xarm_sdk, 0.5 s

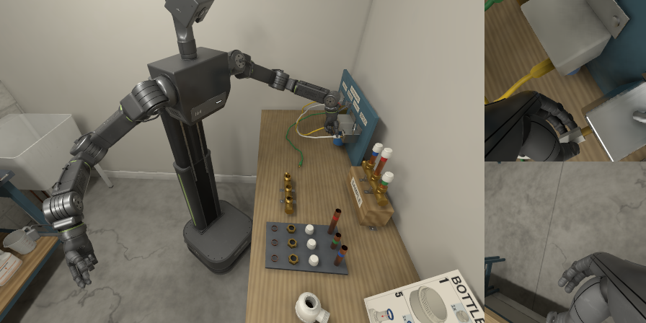R 306 -652 1116, 94 -10 -32, -34 -35 -88, 33, tips 13 16 104, 20 62 105, 6 62 105, -8 34 56, -18 33 50. L 507 518 1000, 59 -43 -68, 43 -54 72, 11, tips 12 -26 104, 23 -49 105, 6 -51 105, -9 -36 47, -19 -35 43. Base. Camera 799 -543 1723, -51 55 -66, 76 65 -5
right.set_servo_cartesian([305.8, -651.5, 1116.4, -110.2, -21.0, -88.5])
right.set_gripper_position(349)
right.move_thumb(12.8, 16.3, 104.1)
right.move_index(19.9, 61.9, 105.1)
right.move_middle(5.6, 62.0, 105.0)
right.move_ring(-8.0, 34.0, 55.6)
right.move_little(-18.2, 33.2, 49.8)
left.set_servo_cartesian([506.5, 517.6, 1000.4, 133.5, -7.6, 46.5])
left.set_gripper_position(119)
left.move_thumb(12.2, -26.0, 104.0)
left.move_index(22.8, -49.2, 105.1)
left.move_middle(6.3, -50.7, 105.4)
left.move_ring(-8.7, -36.0, 46.6)
left.move_little(-18.6, -35.0, 42.5)
base.move(0.0, 0.0, 0.0)

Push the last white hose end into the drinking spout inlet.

right.set_servo_cartesian([305.6, -651.6, 1116.4, -110.2, -21.0, -88.5])
right.set_gripper_position(351)
right.move_thumb(12.6, 15.7, 104.1)
right.move_index(20.0, 62.4, 105.2)
right.move_middle(5.7, 62.1, 104.9)
right.move_ring(-8.6, 34.2, 56.0)
right.move_little(-18.1, 33.2, 49.8)
left.set_servo_cartesian([513.5, 519.8, 1001.9, 134.1, -5.5, 50.8])
left.set_gripper_position(6)
left.move_thumb(19.1, -59.0, 87.0)
left.move_index(17.9, -34.9, 99.1)
left.move_middle(4.1, -33.0, 96.0)
left.move_ring(-8.8, -36.2, 46.3)
left.move_little(-18.3, -35.0, 42.6)
